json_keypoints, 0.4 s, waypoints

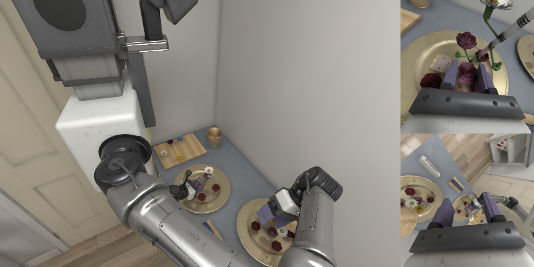R 413 -332 409, -58 2 -82, -81 11 58, 60. L 279 46 83, 81 42 -41, 46 -89 1, 37. Base. Camera 151 -542 975, 17 73 -66, 97 -23 0
{"right": {"points": [482.8, -334.6, 507.3, 446.0, -336.5, 386.2, 381.0, -328.0, 432.5]}, "left": {"points": [182.0, -3.9, 131.4, 292.7, 20.8, 82.8, 266.3, 71.6, 82.4]}, "base": [0.0, 0.0, 0.000]}

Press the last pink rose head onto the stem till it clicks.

{"right": {"points": [483.7, -334.1, 506.1, 446.4, -336.0, 385.2, 381.5, -327.3, 431.8]}, "left": {"points": [182.1, -4.3, 129.3, 292.6, 21.0, 80.6, 266.4, 71.4, 80.6]}, "base": [-0.5, -0.1, 0.000]}
